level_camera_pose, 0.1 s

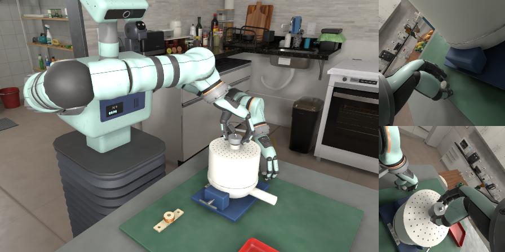R 118 306 633, 0 100 0, 94 0 -35, 30, tips 13 17 104, 20 60 105, 5 60 105. L 228 468 717, 0 100 0, -47 0 88, 29, tips 13 -19 104, 20 -60 105, 6 -60 105. Base. Camera 491, 0 40 92, 100 0 0
R529577408500600500594500465030t500500500i500500500m500500500 L557617429500600500453500588029t500500500i500500500m500500500 B500500500

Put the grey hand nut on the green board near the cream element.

R529576408500600500594500465013t501512498i499495499m500494498
